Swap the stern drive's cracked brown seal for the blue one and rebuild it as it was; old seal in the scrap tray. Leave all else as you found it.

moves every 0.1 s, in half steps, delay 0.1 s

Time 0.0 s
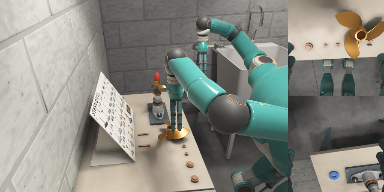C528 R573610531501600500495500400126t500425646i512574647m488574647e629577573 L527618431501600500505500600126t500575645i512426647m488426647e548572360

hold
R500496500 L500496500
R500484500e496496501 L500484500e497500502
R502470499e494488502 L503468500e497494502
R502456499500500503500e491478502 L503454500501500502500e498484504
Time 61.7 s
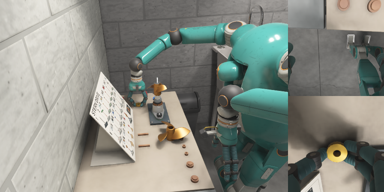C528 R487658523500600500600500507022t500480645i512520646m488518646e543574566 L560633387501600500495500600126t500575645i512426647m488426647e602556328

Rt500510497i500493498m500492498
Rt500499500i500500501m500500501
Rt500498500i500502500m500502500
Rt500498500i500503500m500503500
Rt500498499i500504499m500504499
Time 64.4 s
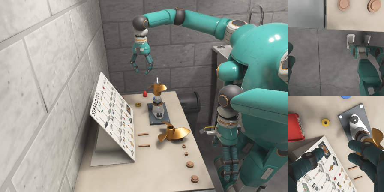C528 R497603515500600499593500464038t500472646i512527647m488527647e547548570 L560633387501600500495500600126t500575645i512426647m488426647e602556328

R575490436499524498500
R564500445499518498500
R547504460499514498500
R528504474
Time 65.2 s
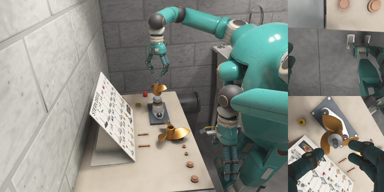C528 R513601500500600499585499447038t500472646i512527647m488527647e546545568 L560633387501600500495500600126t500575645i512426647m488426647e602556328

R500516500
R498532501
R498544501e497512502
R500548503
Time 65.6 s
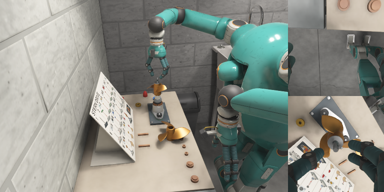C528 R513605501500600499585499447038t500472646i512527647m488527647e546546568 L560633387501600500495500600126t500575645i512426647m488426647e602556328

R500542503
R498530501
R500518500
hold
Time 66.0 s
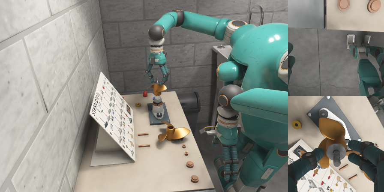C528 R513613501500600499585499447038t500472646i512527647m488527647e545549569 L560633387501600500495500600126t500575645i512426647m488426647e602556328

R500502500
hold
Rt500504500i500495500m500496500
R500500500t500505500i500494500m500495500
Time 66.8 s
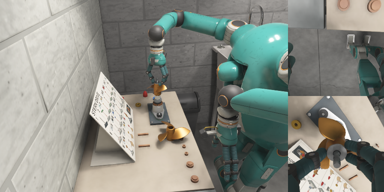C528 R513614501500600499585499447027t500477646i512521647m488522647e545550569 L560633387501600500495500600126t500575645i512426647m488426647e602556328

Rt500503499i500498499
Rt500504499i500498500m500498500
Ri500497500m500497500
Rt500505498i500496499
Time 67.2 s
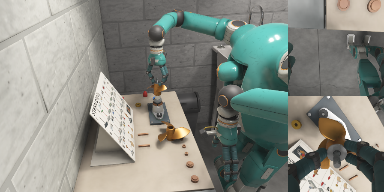C528 R513614501500600499585499447026t500478645i512520647m488522646e545550569 L560633387501600500495500600126t500575645i512426647m488426647e602556328

Rt500505499
R500498500m500496499
R500484500
R500468500
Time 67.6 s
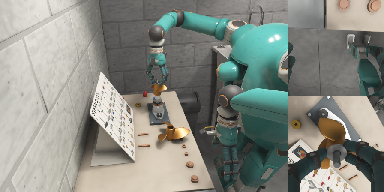C528 R513613501500600499585499447025t500479646i512520647m488521647e545550569 L560633387501600500495500600126t500575645i512426647m488426647e602556328

R500458500
R500456500
R495454506
R488454517
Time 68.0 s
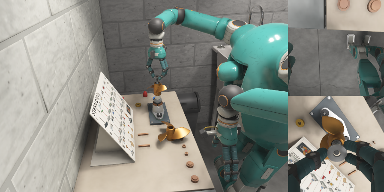C528 R513606501500600499585499447025t500479646i512520647m488521647e546547569 L560633387501600500495500600126t500575645i512426647m488426647e602556328

R468472544
R449494568e517498522
R437506582
R434508585501500502500
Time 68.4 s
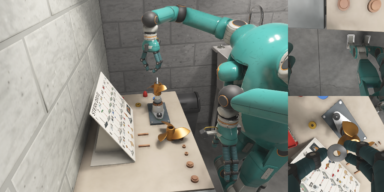C528 R505600512501600499585499447025t500479646i512520647m488521647e549545572 L560633387501600500495500600126t500575645i512426647m488426647e602556328

R435512586
R438520584t500505498
R440536580
R444552569
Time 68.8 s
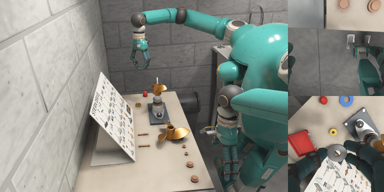C528 R493602527500600499585499447025t500479646i512520647m488521647e551548575 L560633387501600500495500600126t500575645i512426647m488426647e602556328

R455574556e493530498
R468590541e490534497
R481598524e492540499
R491608512e490548497
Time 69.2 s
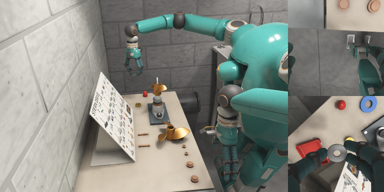C528 R483620541500600499585499447025t500479645i512520647m488521647e549554575 L560633387501600500495500600126t500575645i512426647m488426647e602556328

R495604504501500502500
R498604501
R500602500
R498592501
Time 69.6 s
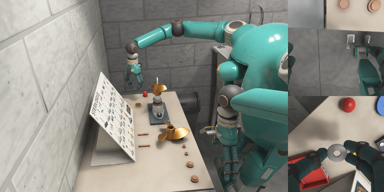C528 R482643541500600499585499447025t500479645i512520647m488521647e547565574 L560633387501600500495500600126t500575645i512426647m488426647e602556328

R498572501
R499548498
R500524500
hold
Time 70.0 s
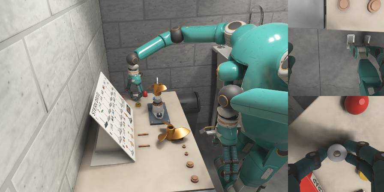C528 R482656542500600499585499447025t500479645i512520647m488521647e546574571 L560633387501600500495500600126t500575645i512426647m488426647e602556328

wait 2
R500500500
R500504500
R500508500
R500512500
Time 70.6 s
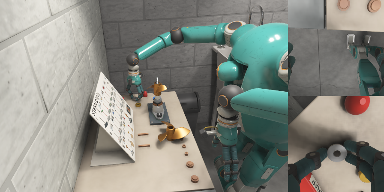C528 R482657542500600499585500447025t500479645i512520647m488521647e546574571 L560633387501600500495500600126t500575645i512426647m488426647e602556328

R500500500
hold
hold
hold
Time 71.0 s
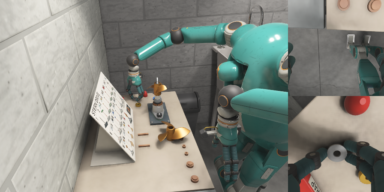C528 R482658541500600499585499447025t500479645i512520646m488521646e546575571 L560633387501600500495500600126t500575645i512426647m488426647e602556328

hold
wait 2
Rt500502500i500498500m500498500
Rt500499500i500501500m500501500
Rt500498500i500502500m500502500
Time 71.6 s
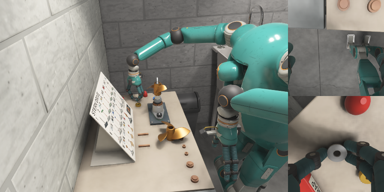C528 R482658542500600499585500447025t500479645i512520646m488521647e546575571 L560633387501600500495500600126t500575645i512426647m488426647e602556328

R500500500t500497500i500503500m500503500
Rt500496500i500505500m500504500
Rt500494500i500508500m500506500
Ri500506500
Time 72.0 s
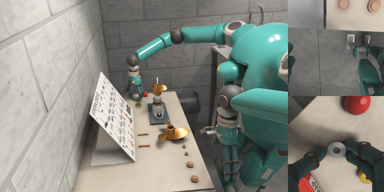C528 R482657542500600499585500447031t500475646i512523646m488524647e546575571 L560633387501600500495500600126t500575645i512426647m488426647e602556328

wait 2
Rt500499500
hold
R500498500
R500488500
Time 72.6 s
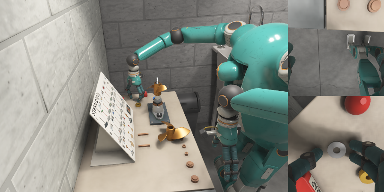C528 R482657542500600499585500447042t500470646i512528646m488529647e546575571 L560633387501600500495500600126t500575645i512426647m488426647e602556328

R500472500
R500454500498500501500
R502440499495502504500
R500420500492504506500
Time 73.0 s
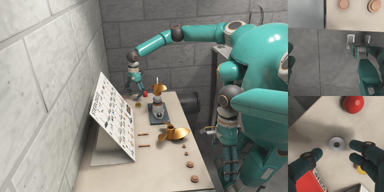C528 R482650541499600498585500447042t500470646i512529646m488529647e547572573 L560633387501600500495500600126t500575645i512426647m488426647e602556328

R501404502489506508500
R503394500486506508500e526448531
R506392498486506508500
R513392490487508510500
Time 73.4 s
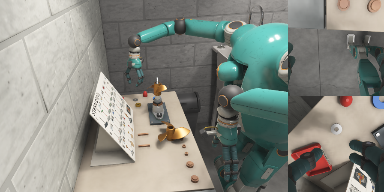C528 R482633541494599491582500443042t500470646i512529646m488529647e552563579 L560633387501600500495500600126t500575645i512426647m488426647e602556328

R522394483486508511500
R536406471484508512500
R549416458482508513500
R565436444482510513500e552466533
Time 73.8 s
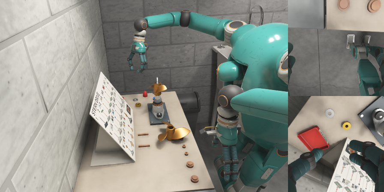C528 R486610538485597482579501439042t500470646i512529646m488529647e560554586 L560633387501600500495500600126t500575645i512426647m488426647e602556328

R576458435482510513500e553470530
R580480430484508512500
R580498427486506511500
R579508428487506510500
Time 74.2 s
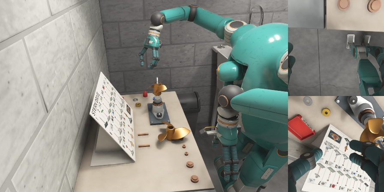C528 R503600522472592471574501432042t500470646i512529646m488529647e570548593 L560633387501600500495500600126t500575645i512426647m488426647e602556328

R575512434488504507500
R564510445489504506500
R546508458494502505500
R526506475497502502500
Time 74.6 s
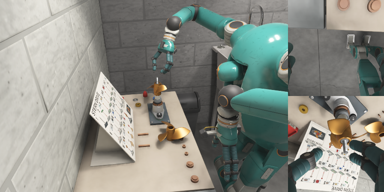C528 R518602509465587466571501430042t500470646i512529646m488529647e574547595 L560633387501600500495500600126t500575645i512426647m488426647e602556328

R510504490
hold
hold
R494516495t500502500i500499500m500498500
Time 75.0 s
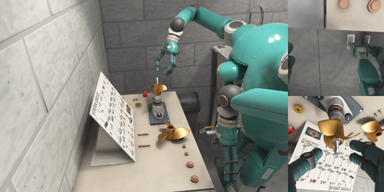C528 R520602507465587465571500429042t500470646i512529646m488529647e574548594 L560633387501600500495500600126t500575645i512426647m488426647e602556328

R488532487t500503500i500498500
R484540485t500506499i500496499m500495499
R484540485498500501500t500501500i500499500m500499500
R485536486t500499500
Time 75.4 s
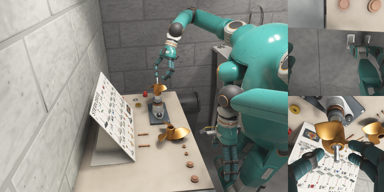C528 R517609505465587465571500429035t500474645i512526646m488526646e570551593 L560633387501600500495500600126t500575645i512426647m488426647e602556328

R488530487
R491518492e489504496
hold
hold
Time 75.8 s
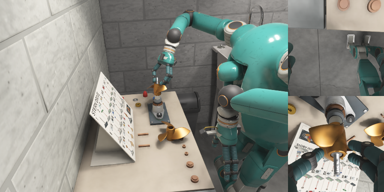C528 R515614503465587465571500429037t500472645i512527646m488526647e566554591 L560633387501600500495500600126t500575645i512426647m488426647e602556328

hold
R500502500
R499504498
R498506497
R498508497
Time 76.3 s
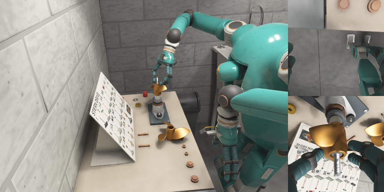C528 R515615502464586465571500429037t500472645i512527646m488526647e566554591 L560633387501600500495500600126t500575645i512426647m488426647e602556328

R498508497
R498508497
R496508498
hold
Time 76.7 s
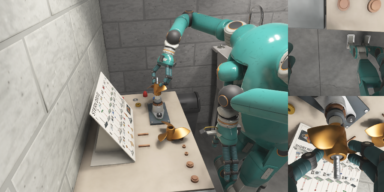C528 R515616502464586465571500429037t500472645i512527646m488526647e565555590 L560633387501600500495500600126t500575645i512426647m488426647e602556328

R499502498
hold
hold
Rt500504500i500496500m500496500
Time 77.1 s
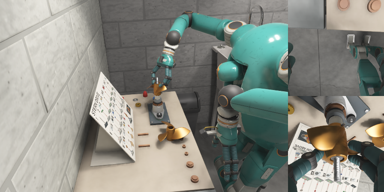C528 R514617501464586465571500429037t500472645i512527646m488527647e565556590 L560633387501600500495500600126t500575645i512426647m488426647e602556328

Rt500505500m500495500
Ri500496500m500495500
Rt500499500i500495500m500495500
Rt500499500i500501500m500494500
Ri500501500
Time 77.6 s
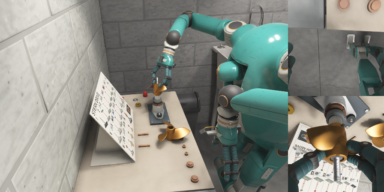C528 R514617501464586465571500429032t500475646i512524647m488524647e565556590 L560633387501600500495500600126t500575645i512426647m488426647e602556328

Rm500494500
Rt500512496i500490497m500490496
Rt500524491i500481494m500481493
Rt500533484i500474490m500474488
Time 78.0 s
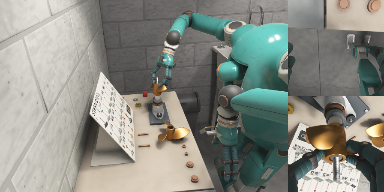C528 R514617501464586464571500429031t500474645i512523646m488521647e565556590 L560633387501600500495500600126t500575645i512426647m488426647e602556328

Rt500529487i500478492m500477490
Rt500523491i500482494m500481493
Rt500522492
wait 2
R500482500
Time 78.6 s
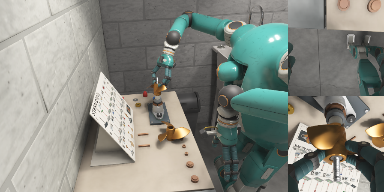C528 R514617501464586465571500429028t500476645i512521646m488520647e564556590 L560633387501600500495500600126t500575645i512426647m488426647e602556328

R501464502
R500446500t500524490m500480492
R501442502t500527488i500479492m500477490
R501442502t500529486i500477491m500475489
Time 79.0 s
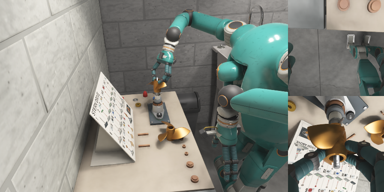C528 R514611501465587465571500429027t500476645i512521646m488520647e565553590 L560633387501600500495500600126t500575645i512426647m488426647e602556328

R500440500t500531485i500475490m500474488
R500440500
R500440500
R503442500
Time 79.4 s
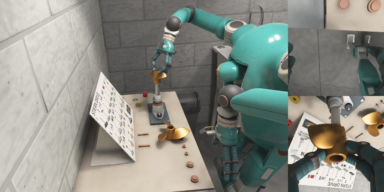C528 R514598502464587465571500429027t500477645i512521646m488520647e567548590 L560633387501600500495500600126t500575645i512426647m488426647e602556328

R504442505
R511448524
R522458549
R533478578
